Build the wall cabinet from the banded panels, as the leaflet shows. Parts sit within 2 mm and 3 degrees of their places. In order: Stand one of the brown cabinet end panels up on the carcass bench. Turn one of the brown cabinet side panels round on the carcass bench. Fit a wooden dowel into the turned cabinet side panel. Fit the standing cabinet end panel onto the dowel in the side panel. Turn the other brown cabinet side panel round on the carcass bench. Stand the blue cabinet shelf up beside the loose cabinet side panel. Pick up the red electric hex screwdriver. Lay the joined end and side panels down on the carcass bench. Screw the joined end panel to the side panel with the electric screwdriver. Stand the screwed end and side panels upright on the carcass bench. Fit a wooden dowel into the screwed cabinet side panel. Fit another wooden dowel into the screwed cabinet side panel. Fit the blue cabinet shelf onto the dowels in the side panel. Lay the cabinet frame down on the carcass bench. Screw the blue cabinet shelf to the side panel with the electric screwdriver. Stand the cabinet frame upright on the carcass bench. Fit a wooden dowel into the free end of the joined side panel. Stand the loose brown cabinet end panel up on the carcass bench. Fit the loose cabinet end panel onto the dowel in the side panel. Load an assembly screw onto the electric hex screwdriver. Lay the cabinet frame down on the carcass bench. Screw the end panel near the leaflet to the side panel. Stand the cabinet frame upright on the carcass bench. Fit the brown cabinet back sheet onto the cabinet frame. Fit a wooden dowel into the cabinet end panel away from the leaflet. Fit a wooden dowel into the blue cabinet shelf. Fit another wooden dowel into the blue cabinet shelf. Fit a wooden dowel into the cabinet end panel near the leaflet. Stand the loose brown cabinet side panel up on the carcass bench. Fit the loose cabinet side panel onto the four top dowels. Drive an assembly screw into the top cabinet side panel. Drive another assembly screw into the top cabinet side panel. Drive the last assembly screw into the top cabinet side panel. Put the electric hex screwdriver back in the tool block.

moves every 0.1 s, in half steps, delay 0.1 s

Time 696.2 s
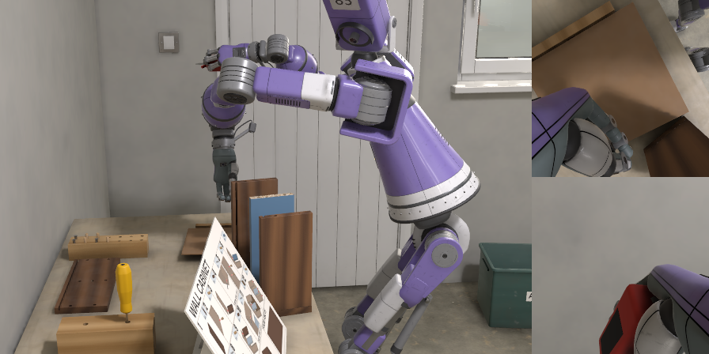C517 R460587824445534576417483447033t498522621i524565624m506574626r486567622e554612841 L476657712513548413510412453000t515456624i521445625m504448625r488449622e483575681

L477496508524482519500t500523500i500482500m500480500r500479500
L475494509526482518500t500521500i500483500m500483500r501485500
L474494510527482519500m500490500r500488500
L475496509527482519500
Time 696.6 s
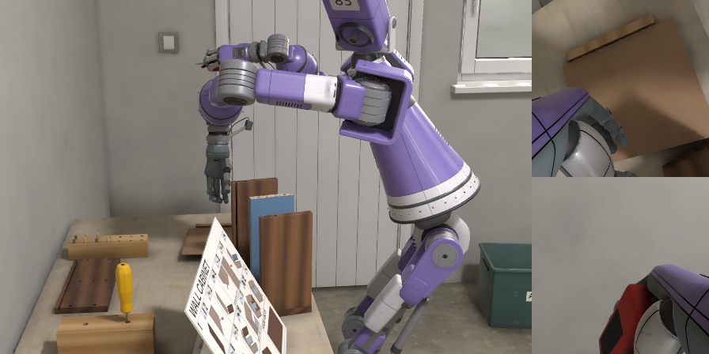C517 R460586824445534576417483447033t498522621i524565624m506574626r486567622e554612841 L471657715516565426528425440035t515478624i521428626m504428625r488429622e483574672

L475496509527482519500
L475496509525482520500
L475496509525482520500
L477496508527482519500
